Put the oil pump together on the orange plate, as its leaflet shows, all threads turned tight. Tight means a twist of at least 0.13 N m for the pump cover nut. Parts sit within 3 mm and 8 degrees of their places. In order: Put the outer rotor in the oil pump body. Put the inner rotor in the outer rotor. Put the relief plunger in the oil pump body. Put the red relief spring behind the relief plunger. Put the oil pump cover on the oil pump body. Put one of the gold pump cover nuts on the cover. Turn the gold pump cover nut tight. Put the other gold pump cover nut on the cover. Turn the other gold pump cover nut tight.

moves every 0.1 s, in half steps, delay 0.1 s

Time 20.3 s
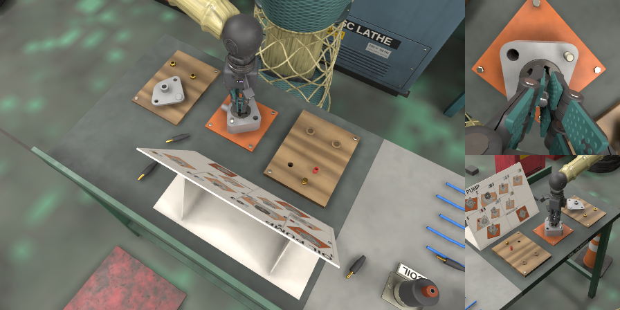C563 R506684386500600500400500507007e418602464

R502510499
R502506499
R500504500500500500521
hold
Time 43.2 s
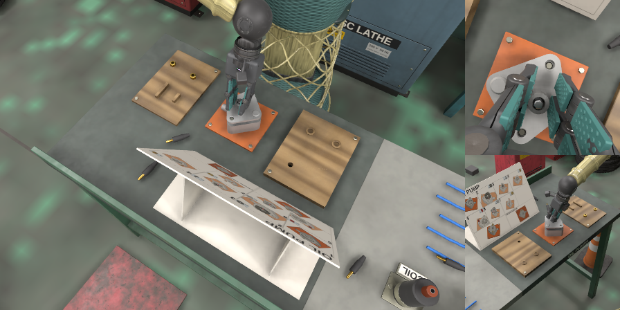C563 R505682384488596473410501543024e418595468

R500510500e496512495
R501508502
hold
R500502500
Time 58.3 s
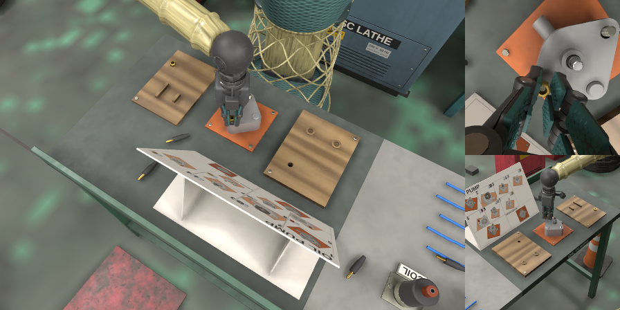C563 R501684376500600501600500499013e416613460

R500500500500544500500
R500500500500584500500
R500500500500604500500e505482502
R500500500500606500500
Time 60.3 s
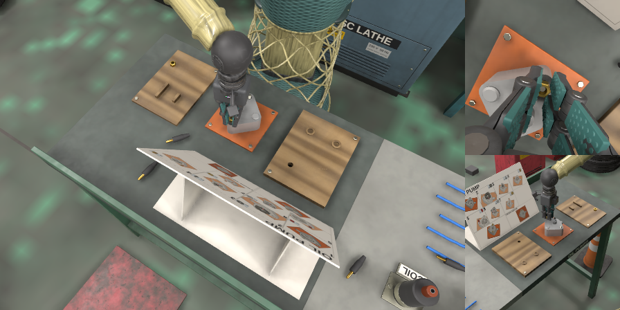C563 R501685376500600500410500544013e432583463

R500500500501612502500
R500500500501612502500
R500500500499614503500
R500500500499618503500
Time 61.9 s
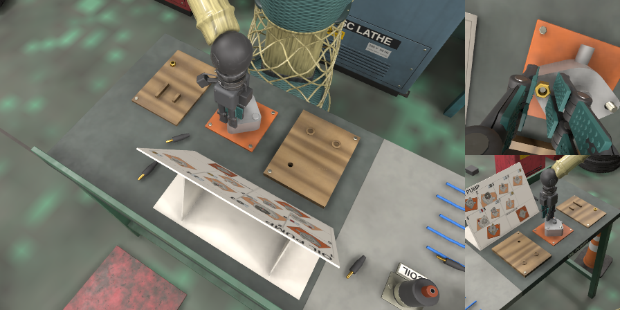C563 R501684376500600501551499586021e451563465

R500478500500464500500
R500486500500428500500
R500496500500396500500
R500500500500384500500
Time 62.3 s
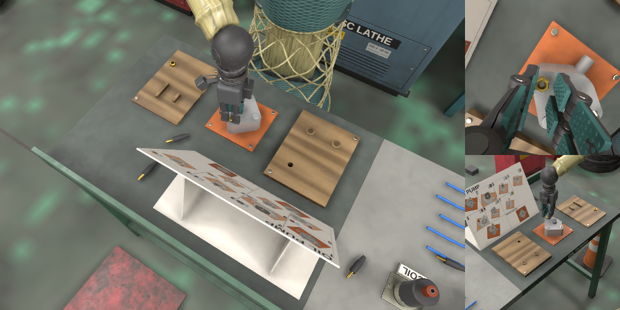C563 R501681376500600501503499600021e443569466

R500500500500384500500
R502500499500386500500
R502500499500386500500
R500502500502388499500
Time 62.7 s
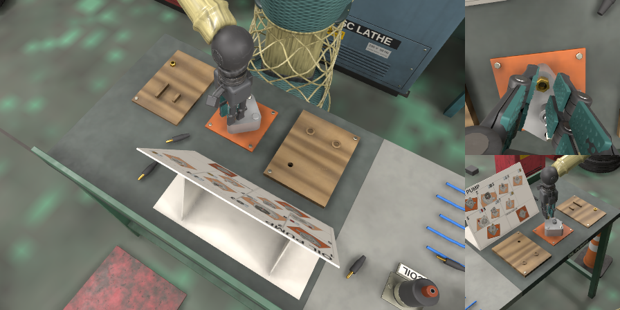C563 R501681376500600500427499568021e433580464

R499502503502390499500
R501500502500392500500
R502500499500390500500
R502500499502390499500
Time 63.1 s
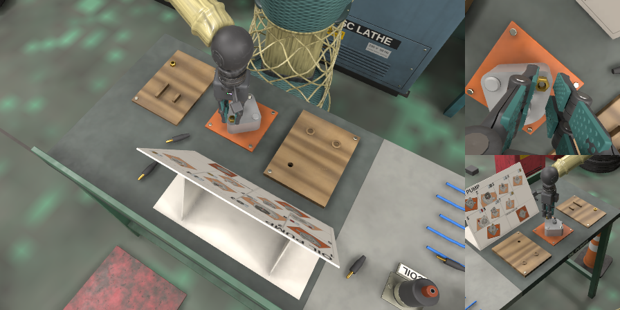C563 R501681376499600500400499493021e427589463

R500500500502392499500
R500500500500390500500
R501500502500390500500
R502500499500392500500
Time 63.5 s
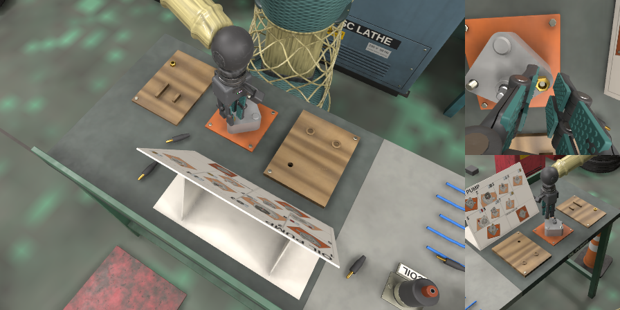C563 R501681376499600500436500423021e423596462

R500500500502394499500
R500500500502394499500
R501500502502394499500e485538495
R503500501500396500500
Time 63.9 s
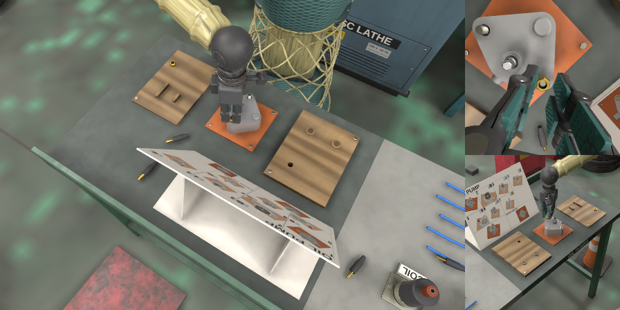C563 R501681376500600501510501400021e419603461

R500500500500396500500
R502500499502396499500
R502500499502396499500
R500500500500394500500
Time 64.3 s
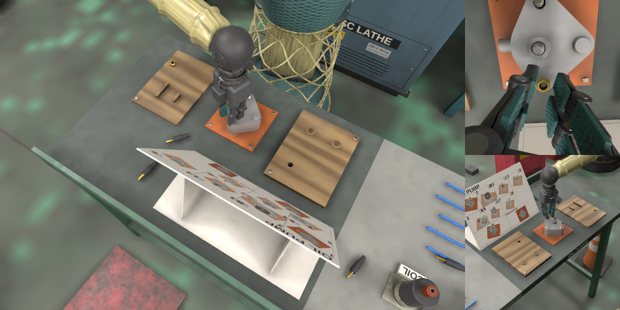C563 R501681376500600501576501435021e417609460

R500502500500398500500
R501510502500414500500
R502520499500436500500
R500518500500464500500
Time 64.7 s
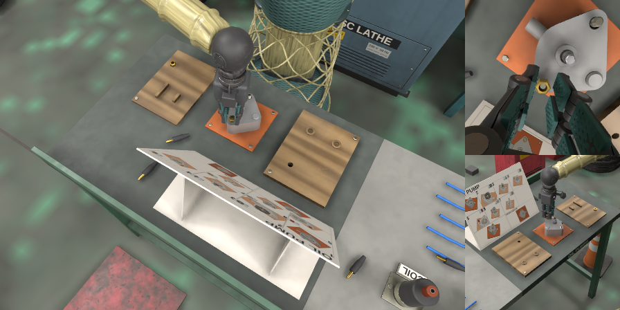C563 R501683376500600500600501493021e416614460

R500508500500488500479
hold
hold
hold
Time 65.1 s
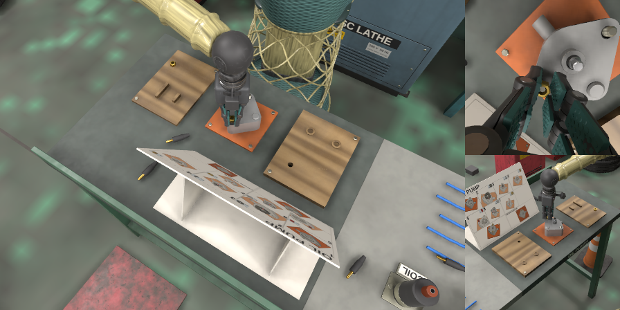C563 R501684376500600500600500499013e416614460

R500500500500508500500e497506499
R500500500500544500500
R500500500500584500500
R500500500500604500500
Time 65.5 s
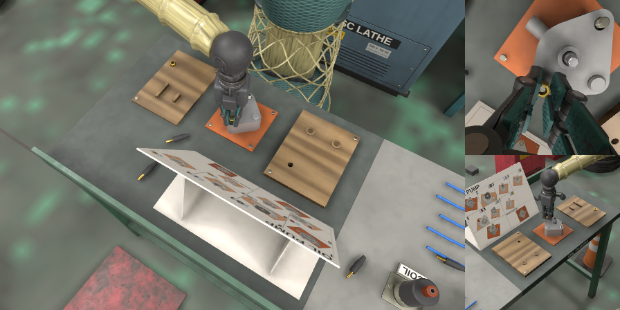C563 R501685376500600500595500468013e416613460

R500500500500608500500
R500500500500608500500
R500500500501608502500
R500500500501606502500e508478503
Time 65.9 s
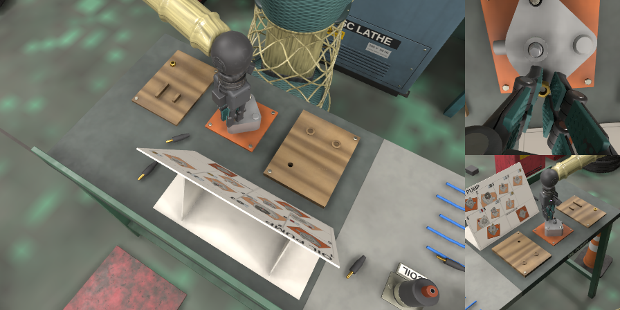C563 R501685376500600501544501410013e418608460

R500500500498606501500
R498500501498608501500
R500500500501608502500
R500500500501608502500
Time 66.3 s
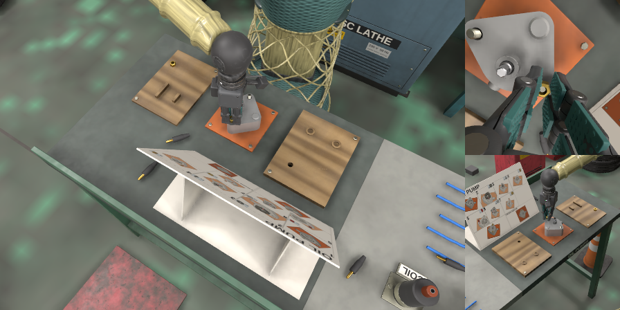C563 R501685376500600501466501406013e420602461

R500500500500606500500
R500500500498608501500
R500500500499606503500
R500500500501606502500
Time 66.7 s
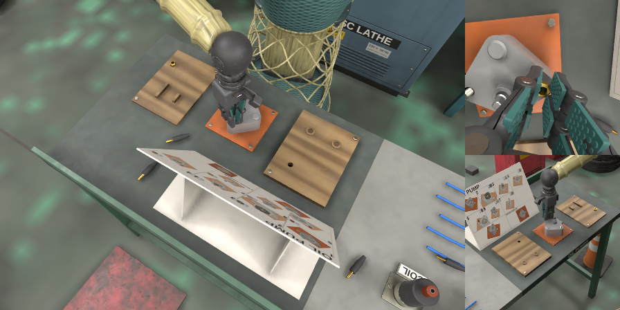C563 R501685376500600501409500457013e424595462

R500500500500608500500
R500500500499606503500
R500500500501608502500
R500500500500610500500e525464503
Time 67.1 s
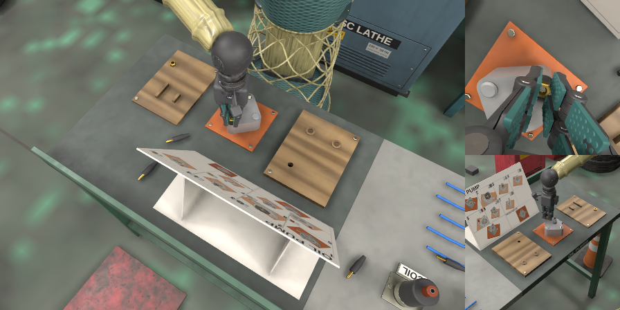C563 R501685376500600501406500535013e429587463

R500500500499610503500
R500500500499612503500
R500500500501612502500
R500500500500612500500
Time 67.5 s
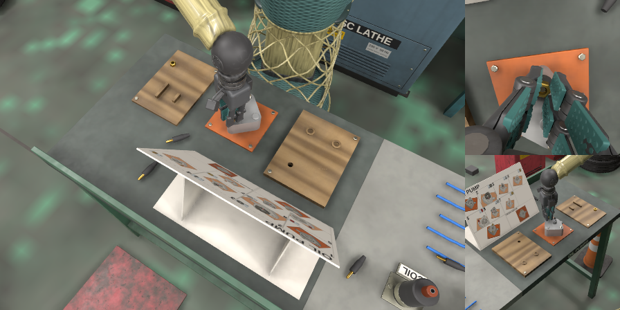C563 R501685376500600501462499593013e436578464

R500500500498614501500
R500500500499614503500
R500500500501606502500
R500500500501566502500
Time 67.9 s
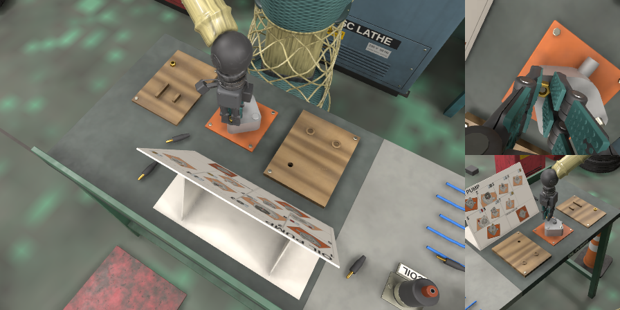C563 R501685376500600500542499591013e447567464

hold
hold
R500500500500500500510
R500500500500500500508
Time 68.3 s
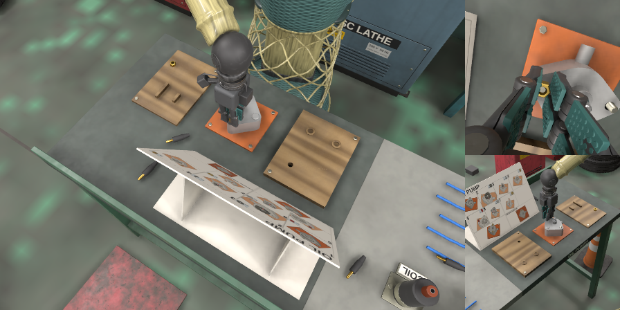C563 R501685376500600501551499586016e449566464

hold
hold
hold
R500490500500492500500
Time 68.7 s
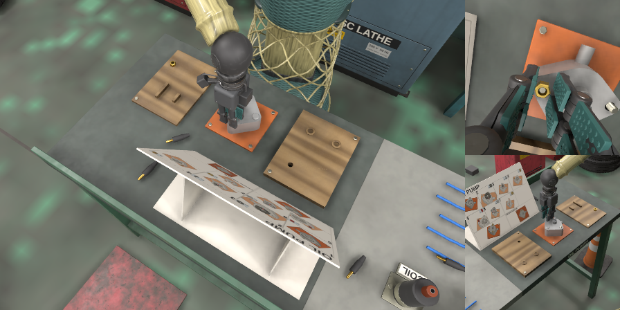C563 R501685376500600501551499586021e448566464

R500478500500480500500
R500476500500452500500
R501488502500416500500
R500500500500394500500
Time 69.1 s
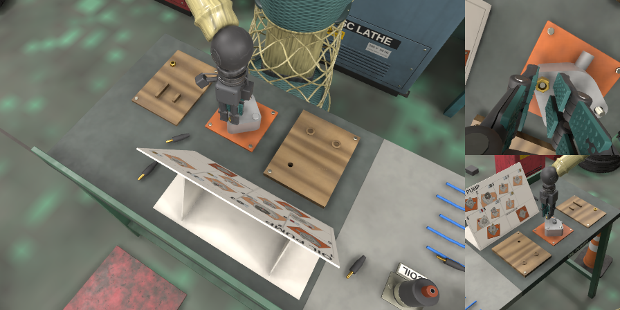C563 R501681376500600500517500598021e443569466

R500502500500386500500
R502500499500386500500
R502500499500390500500
R500500500503392501500
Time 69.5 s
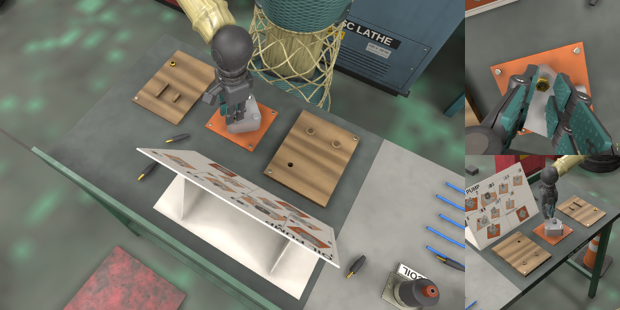C563 R501681376500600500439500579021e433580465

R500500500503390501500
R503500501500390500500
R501500502499392498500
R501502502502390499500
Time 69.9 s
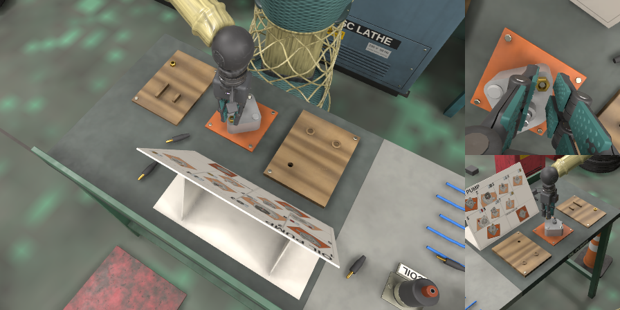C563 R501681376500600500400500510021e427589463

R500502500502390499500e474546493
R501500497500390500500
R500500500500392500500
R501500502500394500500
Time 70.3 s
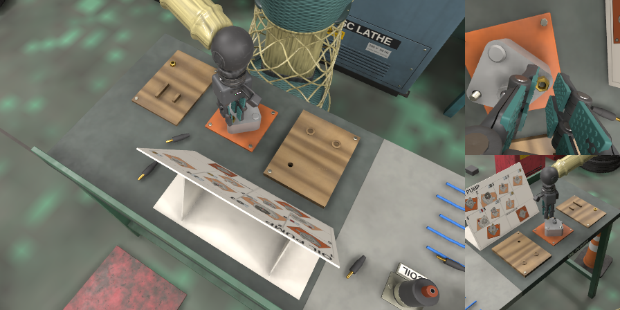C563 R501681376500600500424500434021e422597462

R503500501502396499500
R502500499502394499500
R500500500500396500500
R500500500500396500500
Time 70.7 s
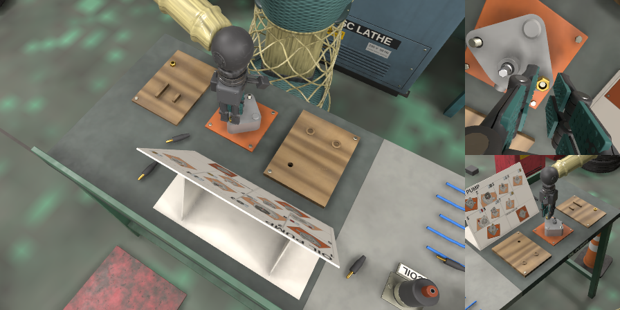C563 R501681376500600501492500400021e419603461

R500498500500396500500e488534496
R502500499502394499500
R500502500502394499500
R500500500500396500500
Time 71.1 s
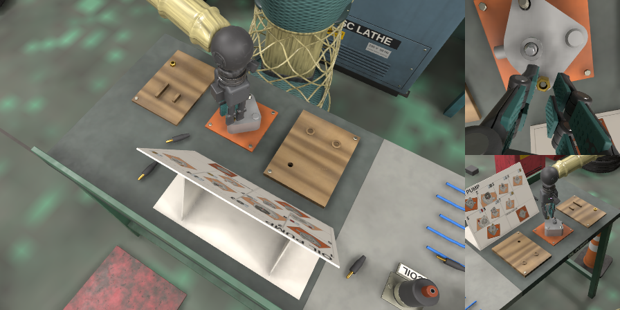C563 R501681376500600501564501423021e417610460

R501498502500396500500
R503502501500400500500
R502514499500416500500
R500522500500438500500
